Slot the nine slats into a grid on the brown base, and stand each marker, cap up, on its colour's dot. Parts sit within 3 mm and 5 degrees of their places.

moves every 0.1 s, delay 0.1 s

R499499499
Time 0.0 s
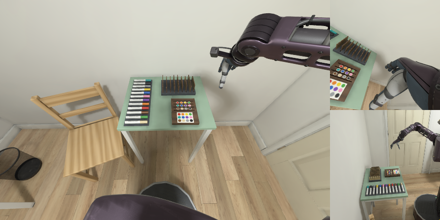C552 R554571345500600500528500596081t513490603i518589604m503590605r489590602l476588586e594521272

hold
Ri501500500r500491501l500498501
Rm501500500r500464495l502480506
R498500500i502500500m502500500r502447472l505455497
Rr502458456l506449473
Rl503469461
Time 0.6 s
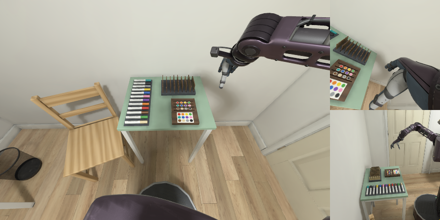C552 R554571345500600500528500596081t513490603i519589604m505590605r490542585l480552589e594521272

Rl502491469
Rl500500489
Rr500501496l501500496
Rr500500498 B501498503
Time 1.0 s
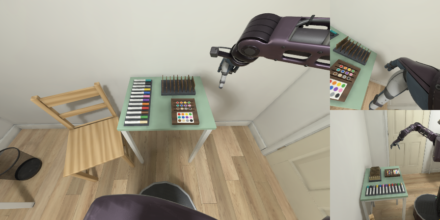C552 R554571345500600500528500596081t513489603i520589604m505590605r491533559l482532552e594521272

Rr500500498 B503494511
Rr500500499 B506487522
B510481534
B513474545
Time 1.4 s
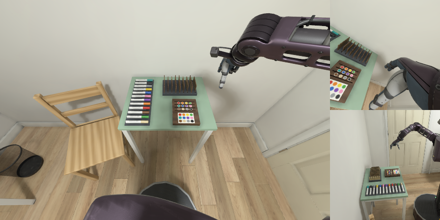C552 R554570345500600500528500596081t513489603i520589604m505590605r491533556l482532551e596521274

B516469555
Rr500500499 B519465564
B522462571
B523458577
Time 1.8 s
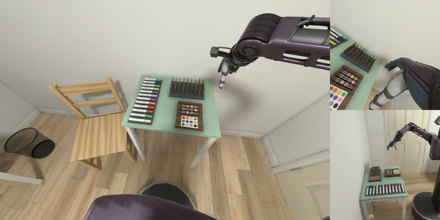C552 R554571345500600500528500596081t513489603i520589604m505590605r491533556l482532550e594521273

B524455580
B525454582
B526454583
B526455583
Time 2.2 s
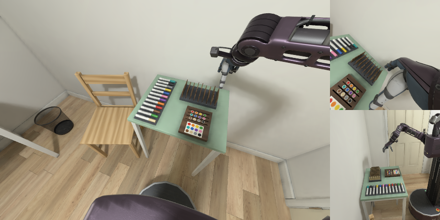C552 R554571345500600500528500596081t513489603i520589604m505590605r491533556l482532550e595521276

B525457580
B523459574
B520462568
B518466560
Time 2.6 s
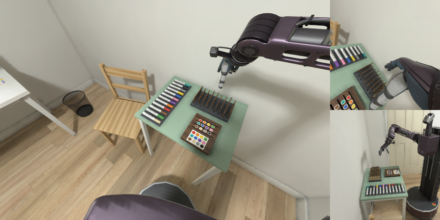C552 R554571345500600500528500596081t513489603i520589604m505590605r491533556l482532550e595521275

B515471552
R498499499 B512477542
B509483531
B506489520
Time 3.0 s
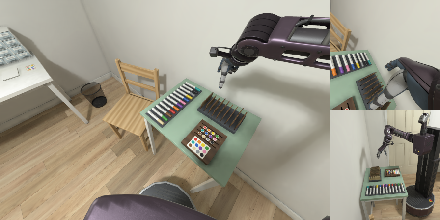C552 R554571345500600500528500596081t513489603i520589604m505590605r491533556l482532550e593521272

hold
hold
hold
hold
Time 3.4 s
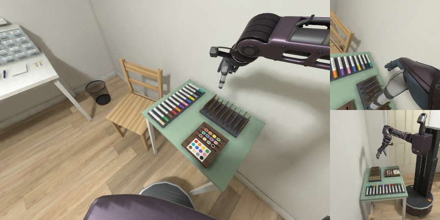C552 R554571345500600500528500596081t513489603i520589604m505590605r491533556l482532550e594521272

hold
R501505502500497500500t500505501i500493501m500494500
R502509504501494499500t500512501i500485501m500488500
R502512506501492499500t500513501m500488500
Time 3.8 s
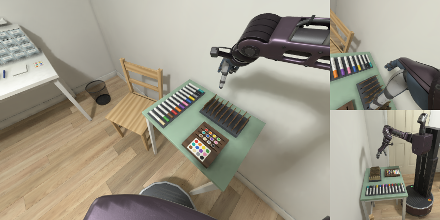C552 R554571345500600500527500596081t513491604i520587605m505588605r491533556l482532550e594521272

R503513507502491499500t500512500i500489500m500488500
R504516509502489499500t500512500i500489500m500488500
R506519510502487498500t500512500i500488500m500488500
R506522511502486498500t500512500i500488500m500488500
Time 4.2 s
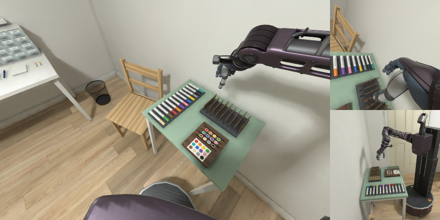C552 R556577348501600502513498599047t513509605i520567606m505570605r491533556l482532550e597527273

R507523512502485498500t500511500i500488500m500488500
R507524512503485498500t500510500i500489500m500488500
R507524512503484499500t500510500i500494500m500495500
R507524512503484499500t500504500i500496500m500494500e503515502
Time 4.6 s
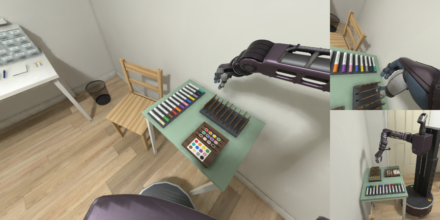C552 R559585352503600505496495600022t513521605i520554606m505556606r491533556l482532550e598532273

R507524513502484498500t500504500
R507524513502485498500t500503499i500497499m500497499
R506524512502485498500t501511497i499495498m500495498r500501498l500501498
R507524513503484499500t500501500i500501500m500499500r500501500l500501500
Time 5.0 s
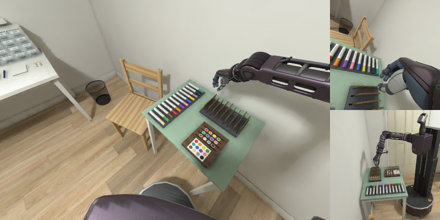C552 R562594358504600508476493597011t513527605i520550605m505551605r491533556l482532550e599538275

R507524513503484498500i500502501m500501501
R507524513503484498500m500502501r500500501l500500501
R507523512503485498500
R507524511503485498500
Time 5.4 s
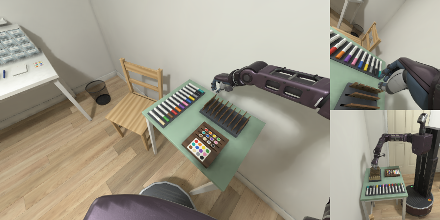C552 R565605363504599512454491588010t513528604i520551606m505550605r492534556l482533550e598549278

R507524511502485498500
R506523511502485498500
R505522511502487498500
R503520507502491498500
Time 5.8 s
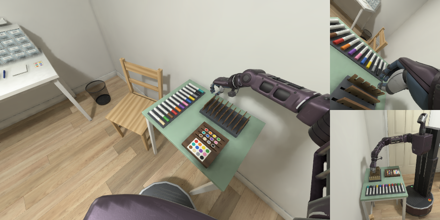C552 R568612367503599515440490579010t513528605i520551606m505550605r492534556l482533550e595557280

R502517504501494499500
R501515502501496499500
R501514502501497499500
R500509501
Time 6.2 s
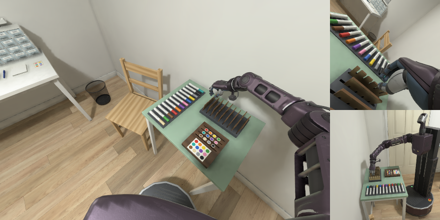C552 R569620370503599516432490573010t513528605i520551606m505550605r492534556l482533550e591565283

hold
hold
R499499499500500500500
hold
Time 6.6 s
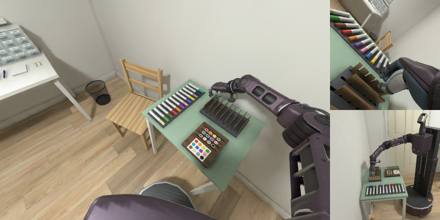C552 R569622370503599517431490572010t513528605i520551606m505550605r492534556l482533550e590566283

hold
R498509500
R498517499t500505500i500494500m500495500
R498516499
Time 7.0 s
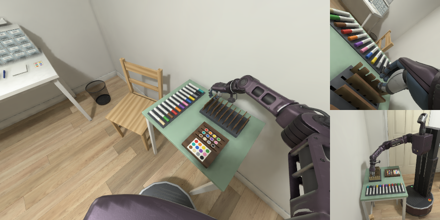C552 R569624370503599517431490572010t513528605i520550606m505550605r492534556l482533550e590567283

Rt500505500i500493500m500494500
Rt500505500i500495499m500495500
Rt500505498m500498498
Rt501511496i499495498m500497497r500500498l500500498
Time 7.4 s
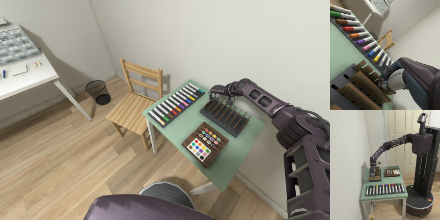C552 R569627370503599517431490572001t513531605i521544606m505545606r492534556l482533550e589570284

Rt502515494i498494497m499495497
Rm499495497r500500497l501500498
Ri498492497m499493497l501501498
Ri498491497r500500498
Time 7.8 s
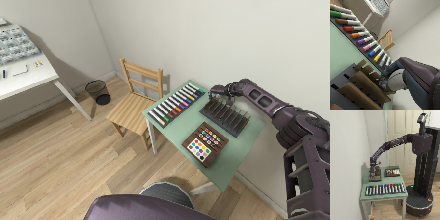C552 R569627370503599517431490572000t513533604i520545606m505545605r492534553l482533548e589570283

Rr500500498l500500498
hold
Rr500500498l500500498
hold
R498498499m500494497r500500498l500501498
hold
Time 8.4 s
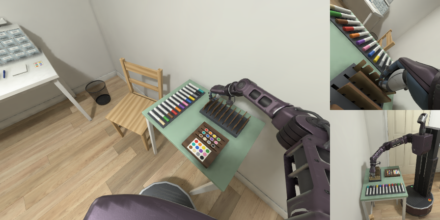C552 R569627370503599517431490572000t513533604i521544606m505545605r492534550l482534544e589570283

hold
R498499499r500501499l500501499
hold
hold
R498487499e504489499
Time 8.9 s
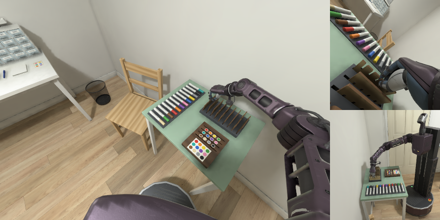C552 R569627370503599517431490572000t513533604i521544606m505545605r492535548l482535543e589569283

R497474498r500501499e508481498
R491460492e516472491
R485456484500498500500e519469488
R483459475499489499500
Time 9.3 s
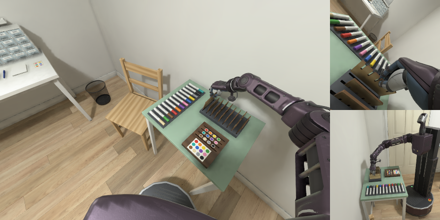C552 R567617368503598517431490572000t513533604i521544606m505545605r492536547l482535543e592564282

R486469469497479499500
R490482467496470498500
R494489467495466498500
R495495468495464497500
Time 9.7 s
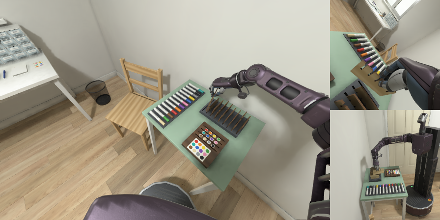C552 R562607356501599514411494546000t513533604i521544606m505545605r492536547l482535543e598557277

R495497468495464497500e497499504
R495499467495464497500
R495501467495465497500e496495505
R495503468495465498500e494490507
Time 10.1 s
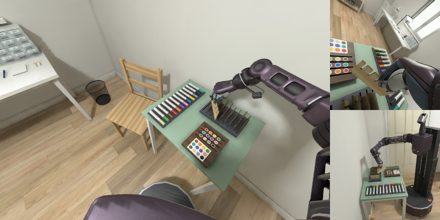C552 R561605345500600509400499508000t513533604i521544606m505545605r492536547l482535543e598557278

R494506468495464498500e493484508
R494508468495464497500i497491496
R494510467495464497500
R495513468495466497500e483468515
